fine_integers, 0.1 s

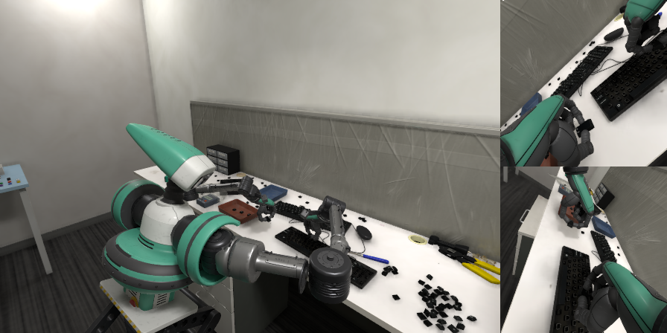R 551 -279 84, 1 0 -100, 54 84 1, 3, tips 18 34 106, 18 60 108, 7 44 65, -10 42 58, -22 41 52. L 546 -59 80, 0 0 -100, -97 23 0, 4, tips 18 -32 107, 18 -58 108, 7 -45 64, -10 -42 58, -22 -41 52. Base. Camera -291 -678 702, 72 61 -33, 65 -76 -1
55053,-27909,8440,8807,30021,97,323,1783,3372,10614,1815,5964,10755,676,4427,6477,-1034,4227,5766,-2172,4100,5237,54558,-5936,8022,19417,-24638,35,407,1849,-3232,10698,1826,-5827,10795,666,-4451,6415,-970,-4235,5764,-2182,-4121,5208,0,0,0

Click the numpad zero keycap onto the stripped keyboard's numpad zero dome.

55035,-27873,8476,8805,30018,97,0,1811,3757,10432,1847,5585,10573,678,4429,6469,-1045,4253,5755,-2117,4055,5272,54551,-5901,8044,19420,-24638,39,0,1859,-3468,10567,1870,-5382,10598,668,-4459,6417,-984,-4169,5752,-2122,-4043,5265,-829,-5457,138
